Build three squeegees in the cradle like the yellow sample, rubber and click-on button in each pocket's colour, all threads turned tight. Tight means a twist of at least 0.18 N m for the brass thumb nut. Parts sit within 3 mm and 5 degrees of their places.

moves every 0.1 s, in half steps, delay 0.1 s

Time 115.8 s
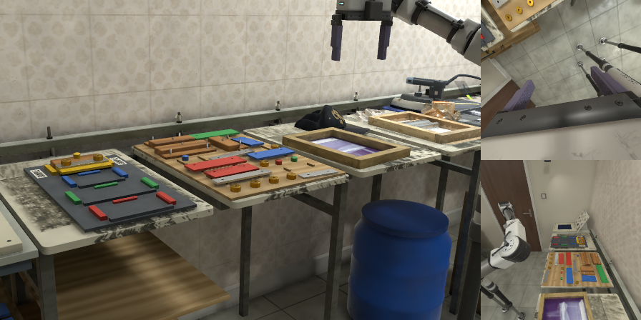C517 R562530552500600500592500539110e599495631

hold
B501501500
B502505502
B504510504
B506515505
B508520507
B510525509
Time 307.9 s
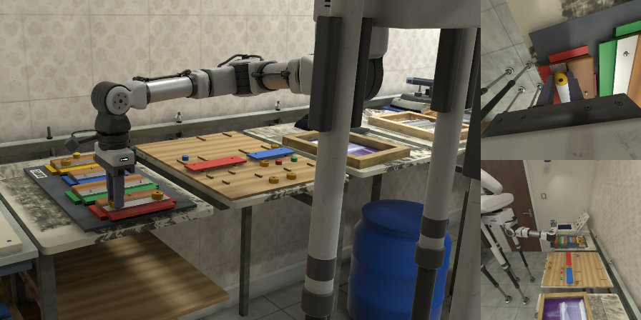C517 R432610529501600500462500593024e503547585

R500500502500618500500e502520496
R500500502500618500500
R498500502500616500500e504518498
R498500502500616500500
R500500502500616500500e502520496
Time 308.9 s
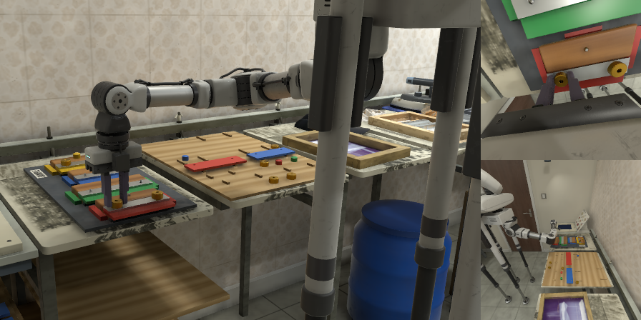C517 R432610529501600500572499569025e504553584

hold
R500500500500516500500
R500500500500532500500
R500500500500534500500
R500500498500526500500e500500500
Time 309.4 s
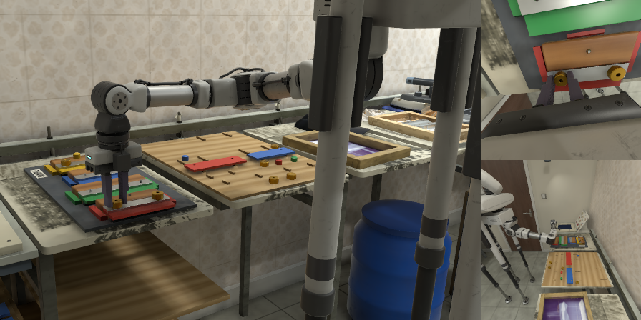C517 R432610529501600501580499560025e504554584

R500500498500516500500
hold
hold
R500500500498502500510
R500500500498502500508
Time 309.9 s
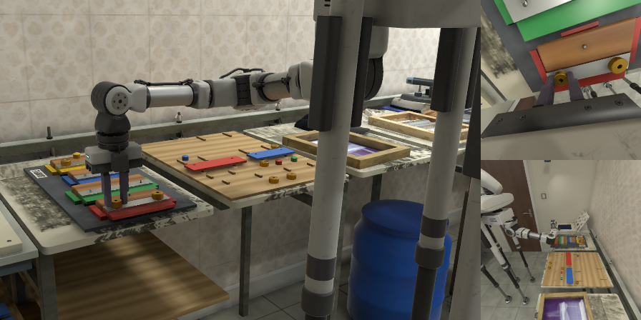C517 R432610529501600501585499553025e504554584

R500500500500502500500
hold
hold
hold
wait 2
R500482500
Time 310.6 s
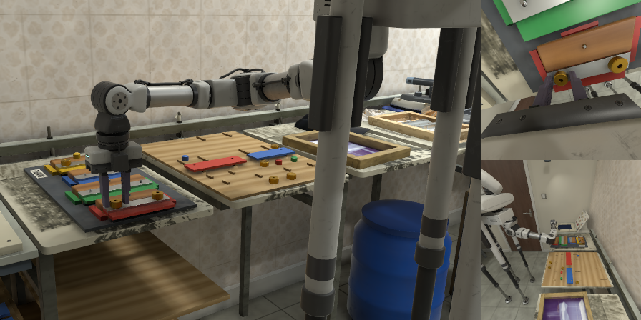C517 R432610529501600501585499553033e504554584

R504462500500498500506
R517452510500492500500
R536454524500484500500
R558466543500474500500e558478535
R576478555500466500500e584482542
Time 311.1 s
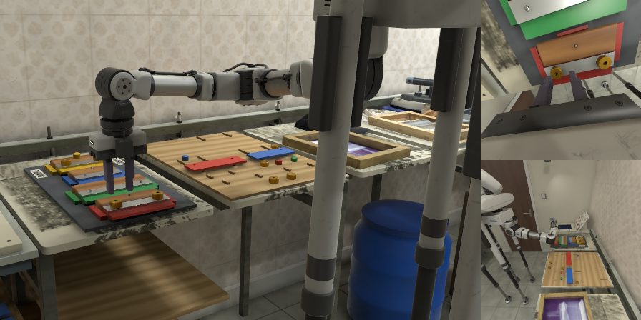C517 R438600534501600500579499561039e510550588

R586490560500462500500e600490541
R590498562500460500500e607494534
R590502562500460498500e610494528
R588502560500460498500e610494520
R588500560500460498500e611494512
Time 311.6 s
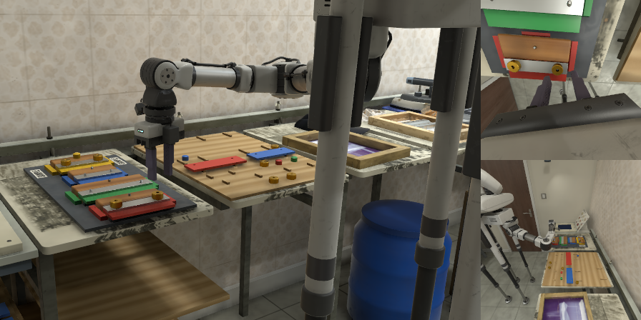C517 R458599548500600500556500583039e538548597

R588500562502460500500e620486507
R590500562502460500500
R588500560500460498500
R588500560500460498500
R588502560500460498500e614486472
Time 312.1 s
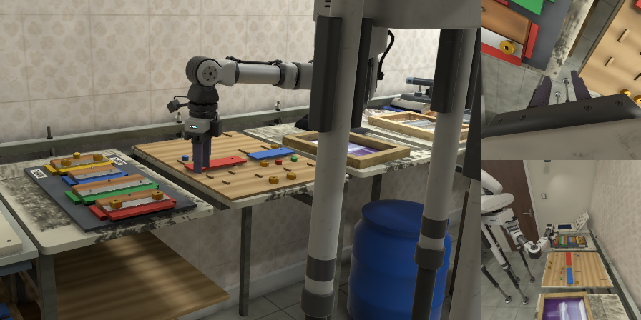C517 R483599565500600500521500598039e569545595

R588500562500460498500e614480467
R588500560500458498500e609478460
R588500560500458498500e606484453
R588500560500460498500e598484449
R588504562500460500500e589482444
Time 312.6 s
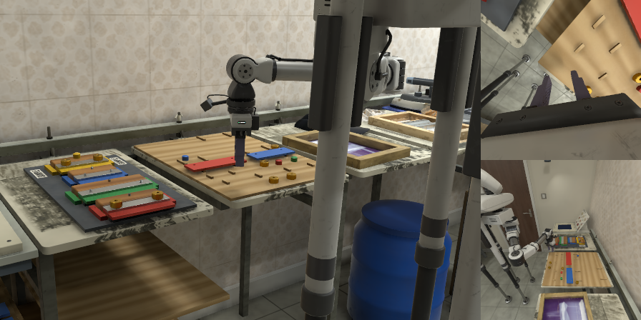C517 R503599579500600500488500599039e596541584

R584510560502460500500
R573524552502466498500
R556534540500474498500
R534534524500484498500
R515528510
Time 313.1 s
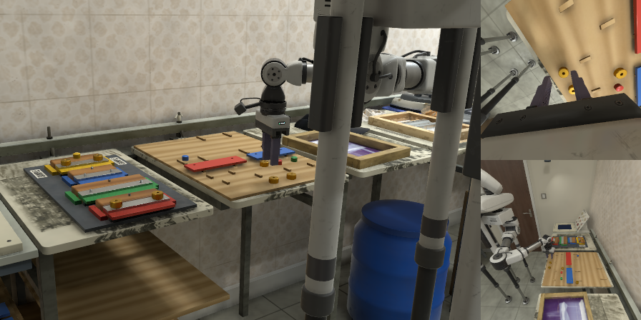C517 R522604592501600500461500592039e611541573

R504516502500498500500
R500508502
hold
hold
hold
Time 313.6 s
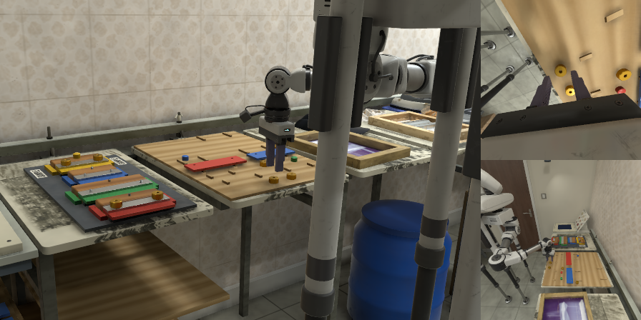C517 R523607592501600500459500591039e611542572

R500514500
R498528500502500500500
R498534500
R498530500
R500526500
R500520500
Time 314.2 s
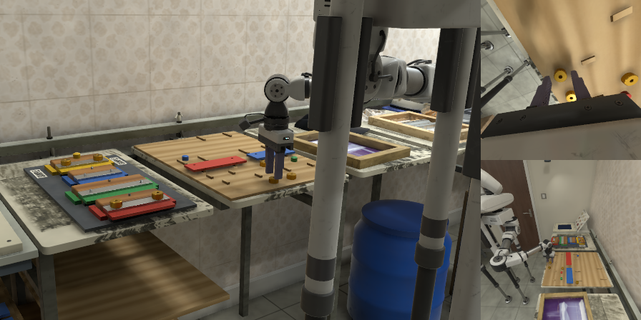C517 R522614592501600501459499591039e610546572

hold
hold
hold
R500500500500500500461
hold
hold
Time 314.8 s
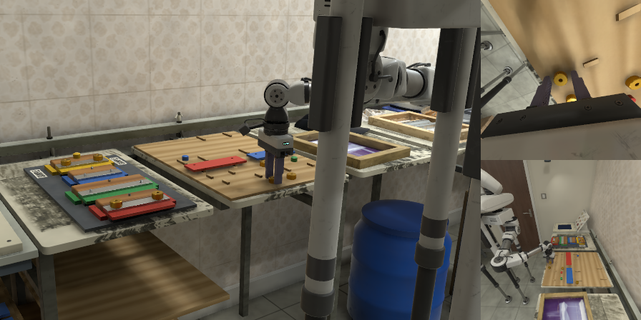C517 R522616592501600501459499591038e610546572

hold
hold
hold
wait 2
R500482500
R498462500
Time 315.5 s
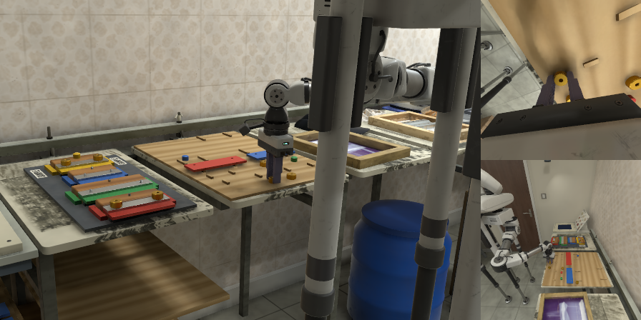C517 R522615592501600501459500591025e610546572

R488440497500496500500e497464512
R475432491500490500500
R449438484500482500500
R426454478498474500500
R408474474498466500500
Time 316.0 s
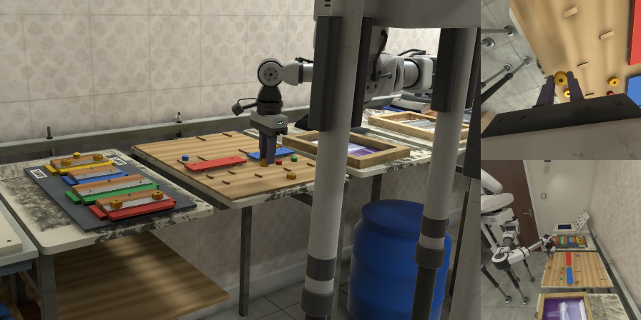C517 R513600589500600501449500586025e603539580

R401490471500464500500
R395498468500462500500
R395500468500462502500e392498550
R395500470500462502500e393498542
R397498470500462500500e389496536
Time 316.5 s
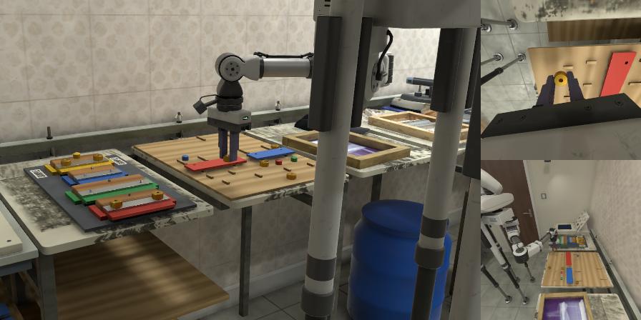C517 R487599582501600500423500564025e577539594

R397498468500462500500e386502528
R397500468500462500500e387500520
R395500468500464502500e388498512
R397500470500464502500e387498503
R397500470500462502500e394498498
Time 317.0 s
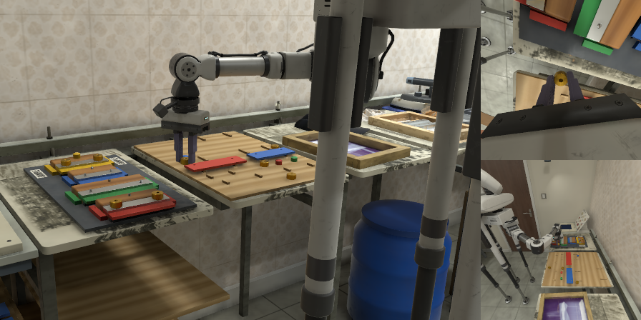C517 R460599574501600500407501536025e547538598

R401502471500462500500
R412508474500468500500
R428510478500474500500
R453516487500484502500
R477514493500492502500
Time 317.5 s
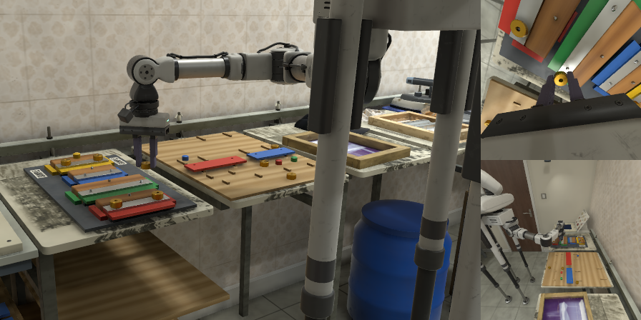C517 R439602568501600500401501510025e526540596

R492510499
R496504500
R498502500
hold
hold
hold
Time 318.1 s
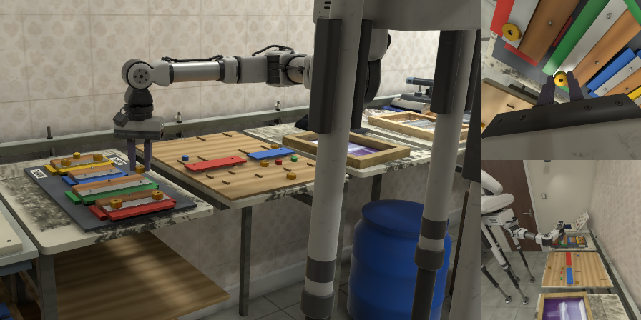C517 R439603568500600500400500510025e525541595

hold
R502514504
R501528510500498500500e500508498
R499530510e498508498
R499522508
R502518502
R500512502
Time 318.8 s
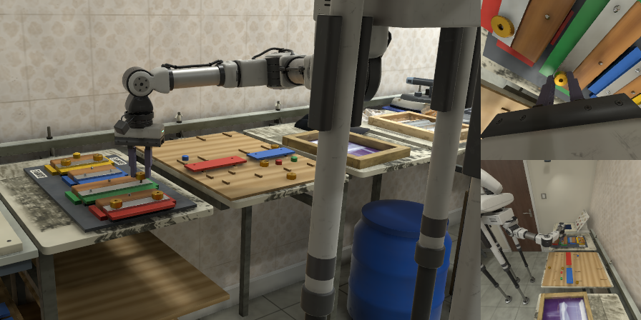C517 R439609569501600500400501509025e526543595

hold
hold
R498504500500544500500
R498504500500588500500e498512498
R498504500500612500500
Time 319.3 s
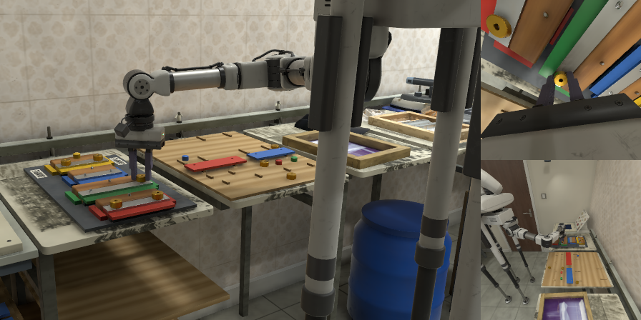C517 R439609569501600500404500527024e526544595

R498504500500614500500e500514498
R500504500500614500500
R500504502500614500500
R500504502500614500500e498520496
R498504502500614500500
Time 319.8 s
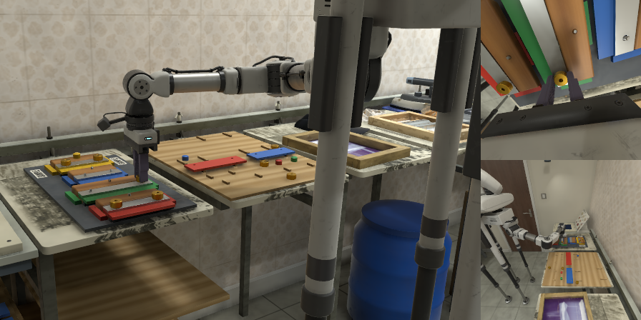C517 R439609569501600501469500595024e526549594

R498504502500614500500e500518496
R500504502500614500500
R500504502500614500500e502520496
R500504502500614502500
R500504502500614500500e503524494
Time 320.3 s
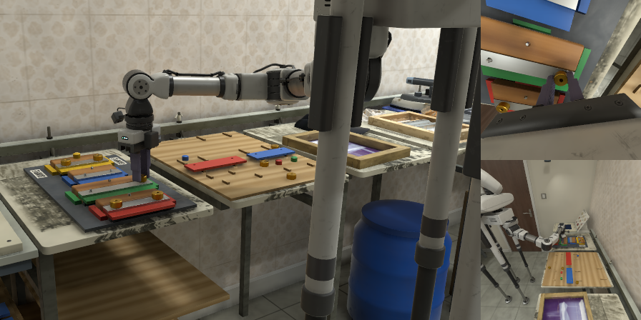C517 R439609570501600501570499572024e526554593

R500504502500614500500
R500504502500614500500e505522494
R500504502500616502500
R502504502500616500500
R502504502500614500500e501530490
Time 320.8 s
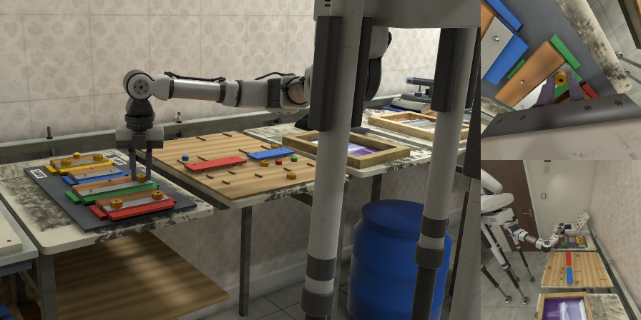C517 R439609570501600500600499491024e526560591

R502504502500614500500
R502504502500608500510e501526490
R500504502500576500509
R500504502500532500500
R500504502502468500500
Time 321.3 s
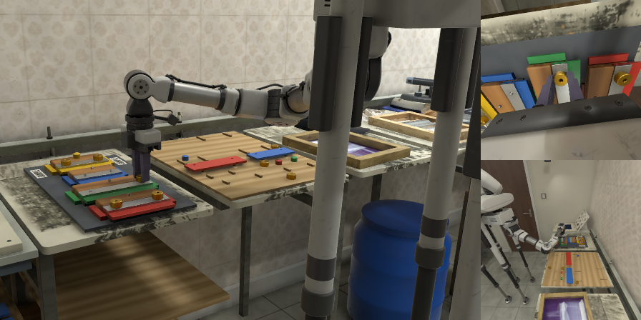C517 R439610570501600500561500421032e526565589

R500500500502416500500e501476510
R500498500500388500500
R500498500500384500500e501468512
R500500500500382500500
R500500498500382498500e499468510
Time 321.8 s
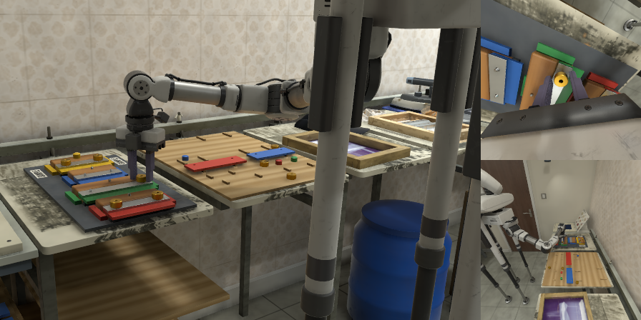C517 R439610570501600501599500487033e526559592

R498500498500382498500
R498500500500382500500e499472508
R500500500498382500500
R502500500500382500500e499474506
R500500498500382500500
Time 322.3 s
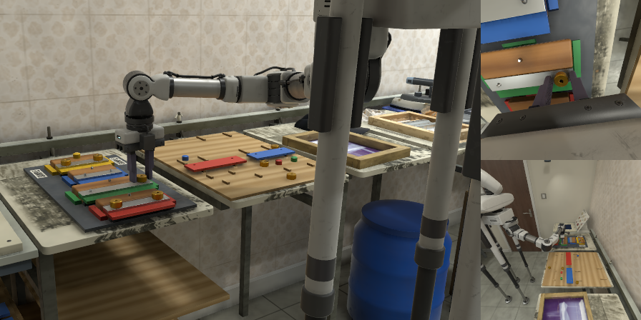C517 R439610570501600500562499579033e526552593

R500500500500382500500
R500500498500382498500e496478504
R500500500500382498500
R500498500500382500500e498476504
R500500500500382500500
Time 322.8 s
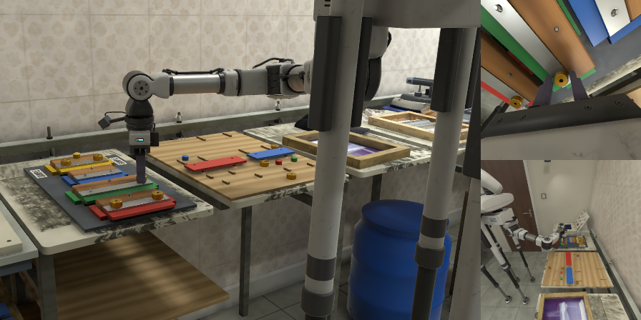C517 R439610570501600501464500593033e526547594

R500500500500382500500
R500500498500382500500e496484502
R500500500500382500500
R500500500500382500500e496482502
R500500500500382500500
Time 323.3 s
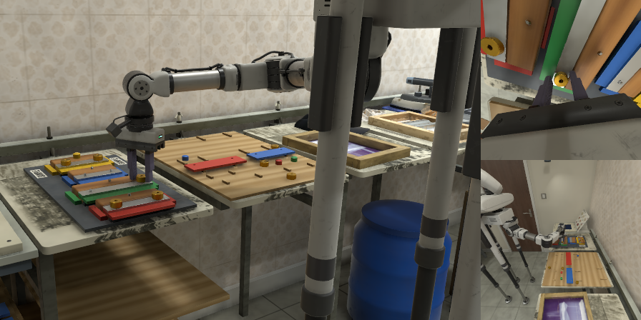C517 R439610570501600501400501506033e525543595

R500500500500382500500e500484502
R500500500500382500500
R500500500500382500500e500482502
R500500500500382500500
R500498500500382500500
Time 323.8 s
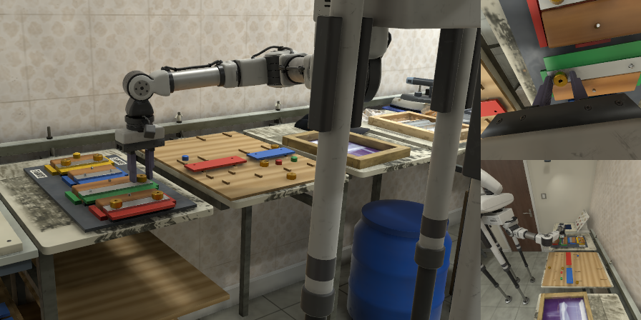C517 R439610570501600501444501417033e525539595

R500500498500382500500e496490500
R500500500500390500500
R500500500500428500500
hold
hold
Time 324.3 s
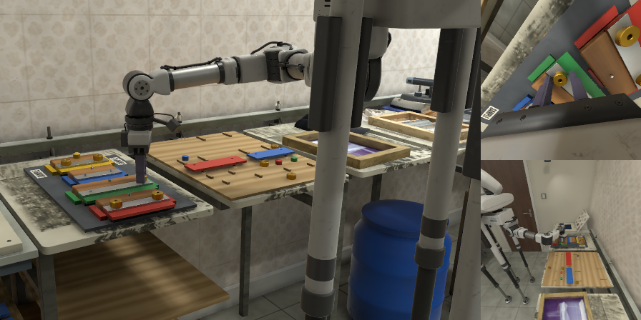C517 R439610570501600501514500401033e525538595

hold
R500500500500506500467
R500500500500518500500
R500500500500554500500e500500500
R500500500500590500500
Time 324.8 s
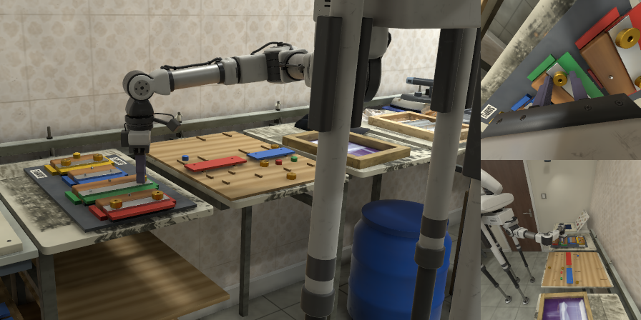C517 R439610570501600501505500400027e525538595

R500500500500610500500
R500500500500614500500e502508500
R500500500500616500500
R500500500500616500500
R500500500500616500500e498512498
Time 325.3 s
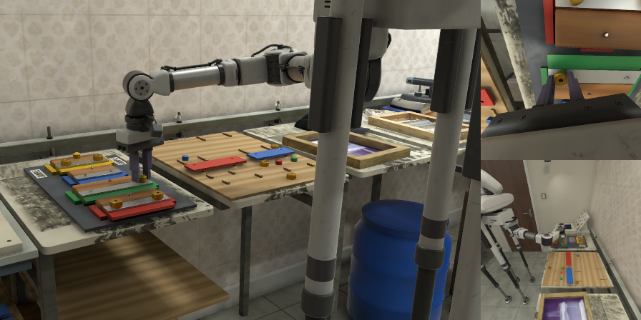C517 R439610570501600501421501439025e525541595

R500500500500616500500
R500500500500616500500e498510498
R500500500500616500500
R500500500500616500500e500514498
R500500500500616500500
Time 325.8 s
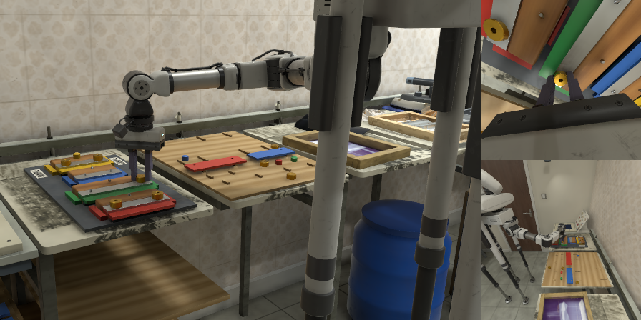C517 R439610570501600501406501535025e525545595

R500500500500616500500e500514498
R500500500500616500500
R500500500500616500500e502514498
R498500500500616500500
R500500502500616500500
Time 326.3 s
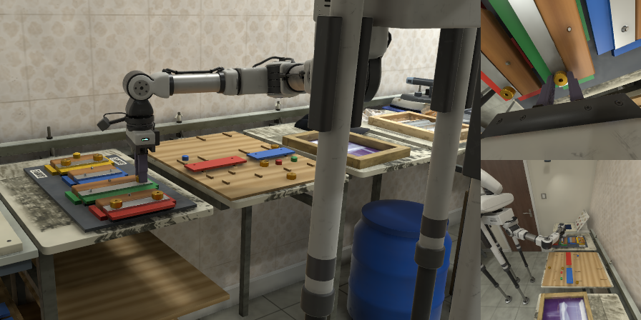C517 R439610569501600500481500598025e526549594

R500500500500616500500e502518496
R500500500502616500500
R500500500502616500500e500518496
R500500500500616500500
R500500502500616500500e501522494
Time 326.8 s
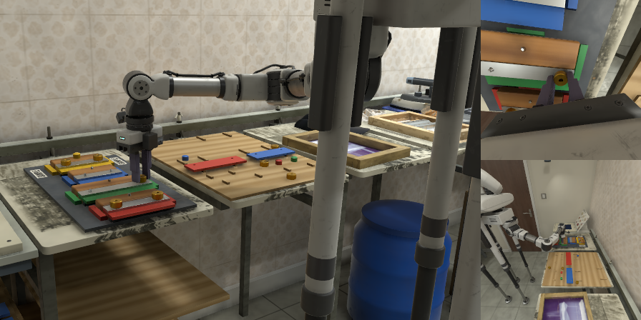C517 R439610569501600500580499560025e526554593

R500500502500616500500
R500500502500616500500e501522494
R500500502500616500500
R500500500500616500500
R500500500502616500500e501526490
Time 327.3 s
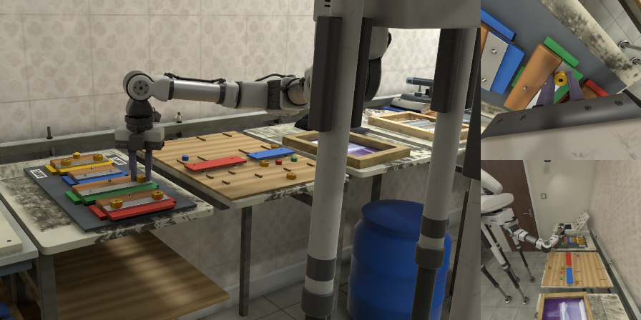C517 R439610569501600500593499464025e526561591

R502500502500608500510
R502500502500576500508
R502500502500532500500
R500498500502468500500e499486506
R498500498500414500500
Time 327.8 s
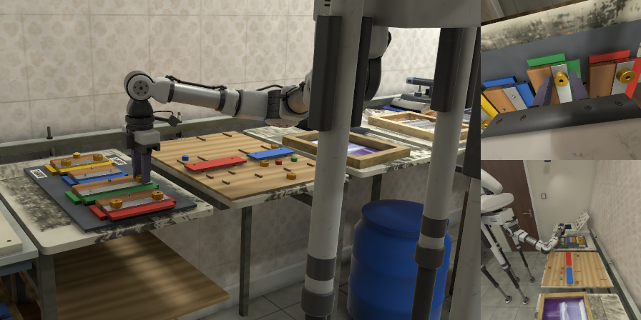C517 R439610570501600500563500422035e526564590

R498500498500386500500e501468512
R500500498500382500500
R500500500500382500500e501470510
R500500500500382500500
R500500500500382500500e501468510
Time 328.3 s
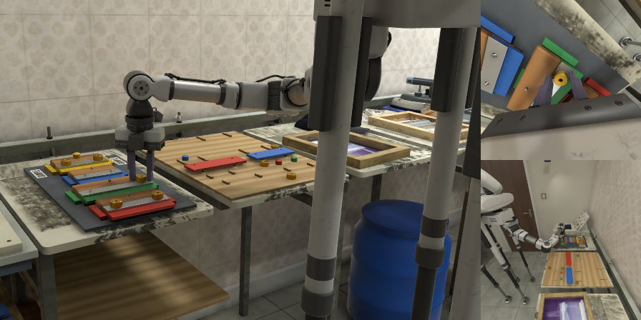C517 R439610570501600501600499509033e526557592

R500500498500382500500
R500500500500382498500
R500500500500382498500e496480504
R500500500500382500500e499474506
R500500500500382500500
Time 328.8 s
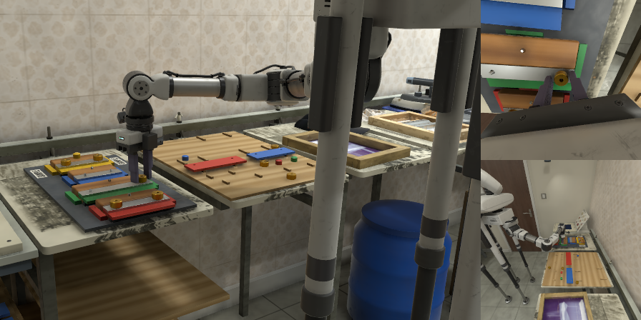C517 R439610570501600501543499590033e526550594

R500500500500382500500e500478504
R500500500500382500500
R500500498500382500500
R500500498500382498500e500480504
R500498500500382498500
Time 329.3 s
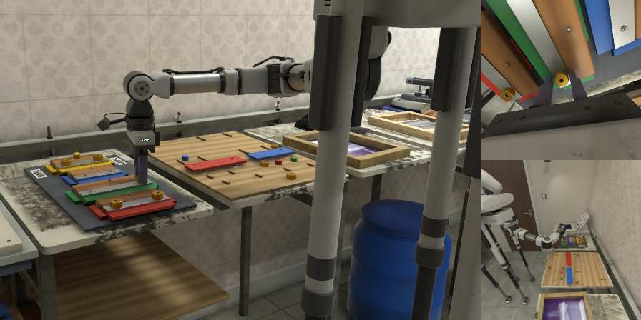C517 R439610569500600500444500583033e526546595

R500500500500382500500e496482502
R500500500500382500500
R500500500500382500500e500484502
R500500500500382500500
R500500500500382500500e500484502
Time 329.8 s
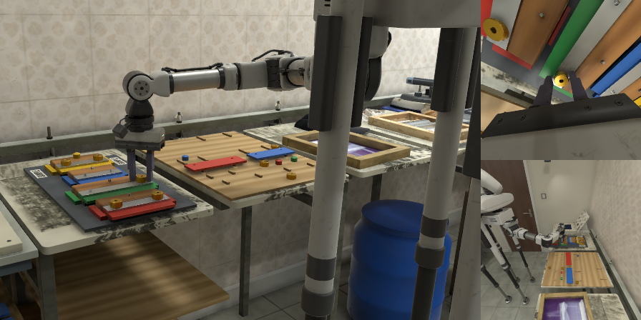C517 R439610570501600501401501484033e525542595

R500500500500382500500
R500500500500382500500e496488500
R500500500500382500500
R500500500500382500500e496488500
R500502500500382500500
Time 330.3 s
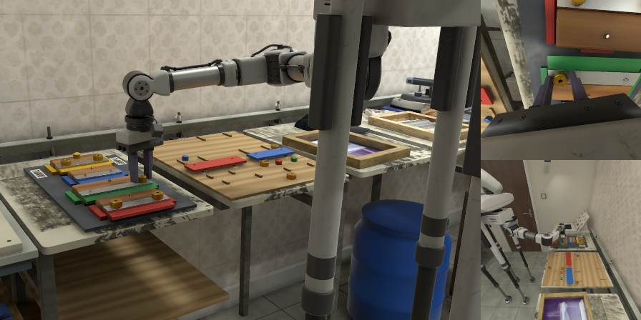C517 R439610570501600501454501411033e525539595

R500500500500390500500e500486502
R500500500500428500500
hold
hold
hold
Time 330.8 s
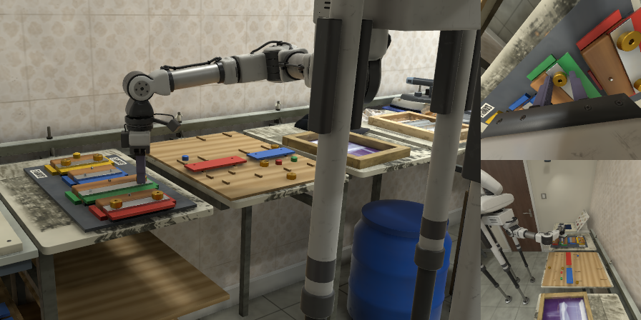C517 R439610570501600501515501401033e525537595

R500500500500506500467
R500500500500518500500
R500500500500554500500
R500500500500590500500e502506500
R500500500500610500500
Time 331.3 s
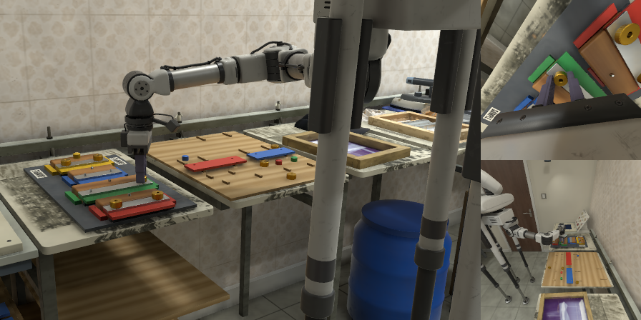C517 R439610570501600501490501401025e525539595

R500500500500616500500
R500500500500616500500e500512498
R500500500500616500500
R500500500500616500500e504504500
R500500500500616500500
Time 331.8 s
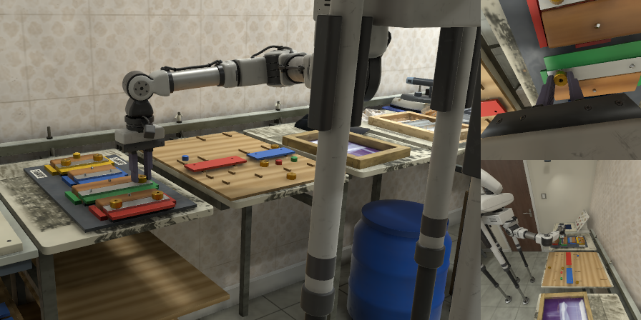C517 R439610570501600500406501465025e525541595

R500500500500616500500
R500500500500616500500e500516498
R500500500500616500500
R500500500500616500500e500514498
R500500500500616500500
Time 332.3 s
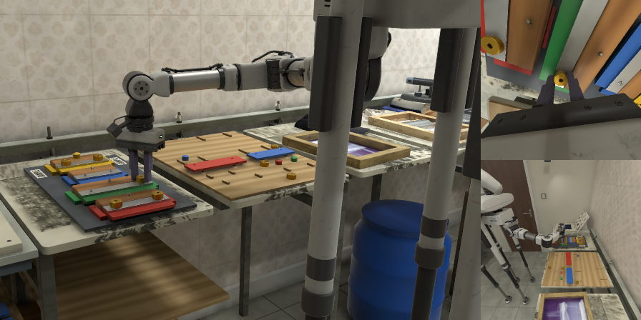C517 R439610570501600500421501561025e525545595

R500500500502616500500e502512498
R500500500502616500500
R500500500500616500500e500512498
R500500502500616500500
R500500502500616500500
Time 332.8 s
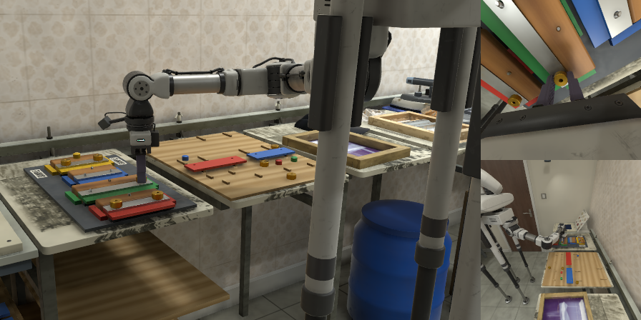C517 R439610569501600500500500600025e526549594

R500500500502616500500e502520496
R500500500502616500500
R500500500500616500500e502518496
R500500502500616500500
R500500502502616500500
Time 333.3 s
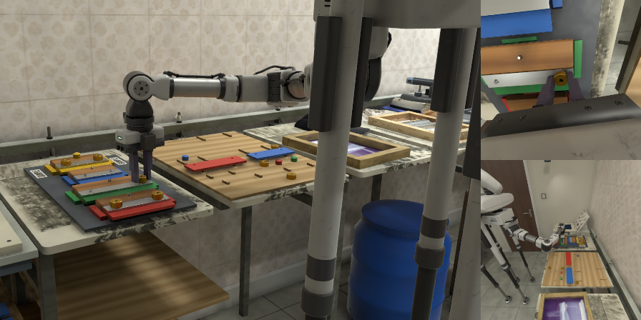C517 R439610570501600500590499543025e526555593

R500500500502616500500e499526492
R500500500500616500500
R500500500500616500500e501524492
R500500500500616500500
R500500500500610500510e501522492
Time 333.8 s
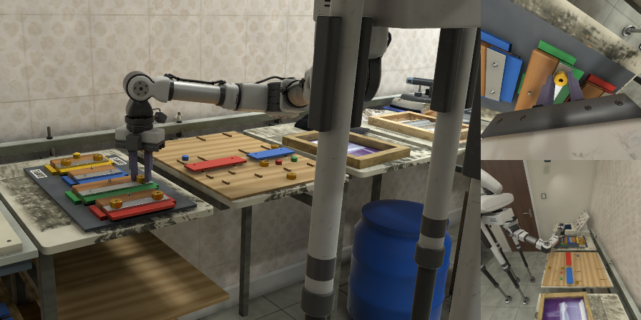C517 R439610569501600500589499455025e526562591

R500500500500578500508
R500500500500532500500
R500500500500466500500
R500500500500414500500
R500500500500388500500e503470512
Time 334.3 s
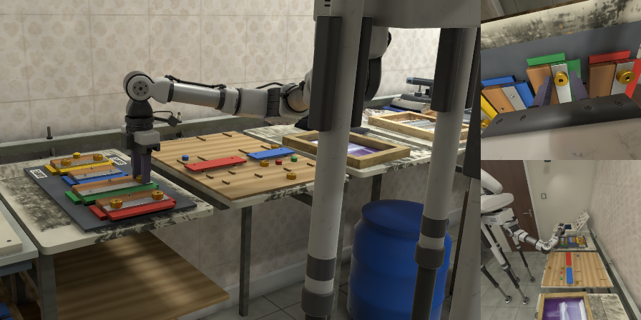C517 R439610570501600501574499433033e526562590

R500500500500382500500
R500500500500382500500e501468510
R500500498500382500500
R500500500500382500500e501472508
R500500500500382500500
